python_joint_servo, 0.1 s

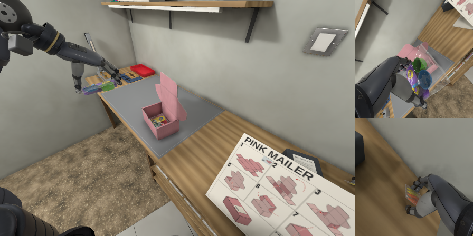R joints 29 65 -25 60 71 -51 -3, 537 -643 19, -6 2 -100, 96 -27 -6, 48, tips 15 18 124, 24 81 126, 6 80 125, -10 41 60, -21 40 54. L joints 85 79 -45 107 103 -91 -17, 447 378 386, 13 12 -98, -71 71 0, 96, tips 15 16 122, 21 -108 123, 4 -104 126, -13 -103 123, -27 -99 105. Torso joints 633. Base. Head 16 41. Camera 131 23 592, 73 20 -66, 27 -96 0
right.servo_j([0.508, 1.143, -0.437, 1.042, 1.232, -0.894, -0.052])
right.gripper.move(0.048)
right.move_thumb(0.015, 0.018, 0.124)
right.move_index(0.024, 0.081, 0.126)
right.move_middle(0.006, 0.080, 0.125)
right.move_ring(-0.010, 0.041, 0.060)
right.move_little(-0.021, 0.040, 0.054)
left.servo_j([1.489, 1.384, -0.779, 1.863, 1.799, -1.581, -0.291])
left.gripper.move(0.096)
left.move_thumb(0.015, 0.016, 0.122)
left.move_index(0.021, -0.108, 0.123)
left.move_middle(0.004, -0.104, 0.126)
left.move_ring(-0.013, -0.103, 0.123)
left.move_little(-0.027, -0.099, 0.105)
torso.move(0.633)
base.move(0.000, 0.000, 0.000)
head.move(0.273, 0.718)

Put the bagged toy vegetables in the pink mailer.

right.servo_j([0.554, 1.119, -0.450, 1.000, 1.218, -0.926, -0.075])
right.gripper.move(0.029)
right.move_thumb(0.015, 0.023, 0.124)
right.move_index(0.024, 0.076, 0.126)
right.move_middle(0.006, 0.076, 0.125)
left.servo_j([1.490, 1.381, -0.779, 1.862, 1.797, -1.583, -0.289])
left.gripper.move(0.091)
left.move_thumb(0.013, 0.002, 0.125)
left.move_index(0.021, -0.099, 0.125)
left.move_middle(0.004, -0.096, 0.127)
left.move_ring(-0.013, -0.099, 0.123)
left.move_little(-0.027, -0.101, 0.105)
